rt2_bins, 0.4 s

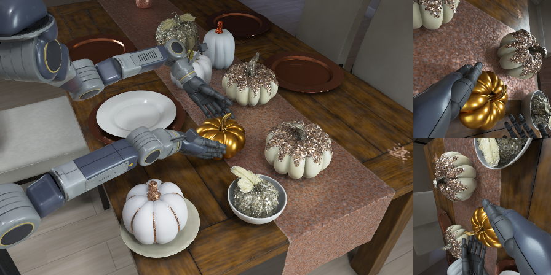R 357 471 163, 2 100 8, 53 5 -85, 28, tips 56 104 74, 26 140 101, 4 153 103, -17 144 97, -40 123 86. L 340 581 106, 44 -83 -34, -55 -55 63, 30, tips 56 -104 75, 27 -143 97, 4 -153 102, -18 -145 97, -40 -123 85. Camera 601 -298 794, -23 73 -64, 95 31 1

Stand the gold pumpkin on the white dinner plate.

0 125 148 117 128 128 128 181 128 128 128 128 128 128 128 128 128 128 128 128 128 128 128 131 116 129 128 133 136 177 128 128 128 128 128 128 128 128 128 128 128 128 128 128 128
